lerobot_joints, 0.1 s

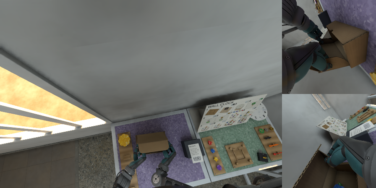R joints -27 13 -55 69 88 95 39, 174 -174 133, 97 1 -23, 1 -100 0, 0, tips 18 37 123, 17 49 124, 7 45 63, -10 43 55. L joints -40 5 -24 78 -33 44 -75, 189 5 129, 98 -15 -14, 15 99 0, 0, tips 14 -38 124, 17 -51 125, 6 -45 63, -10 -43 56. Torso joints 611. Base. Head -11 69. Camera 215 -11 989, 35 -7 -93, -20 -98 0
{"right_j1.pos": -26.7, "right_j2.pos": 12.5, "right_j3.pos": -55.2, "right_j4.pos": 69.4, "right_j5.pos": 88.2, "right_j6.pos": 94.8, "right_j7.pos": 38.5, "right_grip.pos": 0, "right_thumb_x.pos": 17.6, "right_thumb_y.pos": 36.6, "right_thumb_z.pos": 123.2, "right_index_x.pos": 17.2, "right_index_y.pos": 49.1, "right_index_z.pos": 124.0, "right_middle_x.pos": 6.5, "right_middle_y.pos": 45.4, "right_middle_z.pos": 62.7, "right_ring_x.pos": -10.1, "right_ring_y.pos": 43.3, "right_ring_z.pos": 55.5, "left_j1.pos": -39.9, "left_j2.pos": 4.9, "left_j3.pos": -23.8, "left_j4.pos": 77.8, "left_j5.pos": -33.3, "left_j6.pos": 44.2, "left_j7.pos": -75.2, "left_grip.pos": 0, "left_thumb_x.pos": 13.6, "left_thumb_y.pos": -38.4, "left_thumb_z.pos": 123.9, "left_index_x.pos": 16.7, "left_index_y.pos": -51.1, "left_index_z.pos": 124.7, "left_middle_x.pos": 6.4, "left_middle_y.pos": -45.2, "left_middle_z.pos": 62.7, "left_ring_x.pos": -10.1, "left_ring_y.pos": -42.9, "left_ring_z.pos": 55.5, "t1.pos": 610.7, "forward.pos": 0.0, "left.pos": 0.0, "turn_left.pos": 0.0, "pan.pos": -11.4, "tilt.pos": 68.8}

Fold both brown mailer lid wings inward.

{"right_j1.pos": -26.4, "right_j2.pos": 13.8, "right_j3.pos": -56.9, "right_j4.pos": 66.3, "right_j5.pos": 86.7, "right_j6.pos": 92.4, "right_j7.pos": 41.0, "right_grip.pos": 0, "right_thumb_x.pos": 18.7, "right_thumb_y.pos": 61.0, "right_thumb_z.pos": 112.0, "right_index_x.pos": 22.5, "right_index_y.pos": 24.0, "right_index_z.pos": 109.3, "right_middle_x.pos": 6.5, "right_middle_y.pos": 45.5, "right_middle_z.pos": 62.7, "right_ring_x.pos": -10.1, "right_ring_y.pos": 43.4, "right_ring_z.pos": 55.4, "left_j1.pos": -36.2, "left_j2.pos": 9.2, "left_j3.pos": -27.0, "left_j4.pos": 74.4, "left_j5.pos": -35.1, "left_j6.pos": 46.8, "left_j7.pos": -72.4, "left_grip.pos": 0, "left_thumb_x.pos": 18.8, "left_thumb_y.pos": -68.5, "left_thumb_z.pos": 109.5, "left_index_x.pos": 21.9, "left_index_y.pos": -26.0, "left_index_z.pos": 110.7, "left_middle_x.pos": 6.3, "left_middle_y.pos": -45.1, "left_middle_z.pos": 62.7, "left_ring_x.pos": -10.1, "left_ring_y.pos": -43.0, "left_ring_z.pos": 55.5, "t1.pos": 610.4, "forward.pos": 0.0, "left.pos": -0.2, "turn_left.pos": 0.0, "pan.pos": -11.4, "tilt.pos": 68.7}
